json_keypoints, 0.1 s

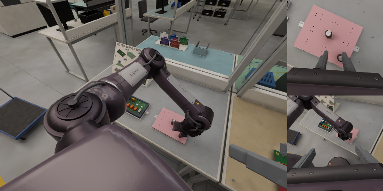R 303 -20 532, 21 64 -74, 83 -52 -22, 110. L 459 173 99, 30 27 -91, 66 -75 0, 37. Base. Camera 103 61 743, 40 53 -75, 79 -61 0
{"right": {"points": [277.4, -97.5, 620.0, 248.7, 13.4, 545.8, 356.3, -53.9, 517.5]}, "left": {"points": [422.2, 140.5, 208.5, 477.4, 152.2, 98.8, 439.7, 194.7, 99.1]}, "base": [0.0, 0.0, 0.000]}

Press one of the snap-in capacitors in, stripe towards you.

{"right": {"points": [277.6, -97.5, 620.0, 248.9, 13.3, 545.7, 356.5, -54.0, 517.6]}, "left": {"points": [427.3, 122.8, 199.3, 482.5, 130.0, 89.3, 447.8, 175.0, 89.5]}}
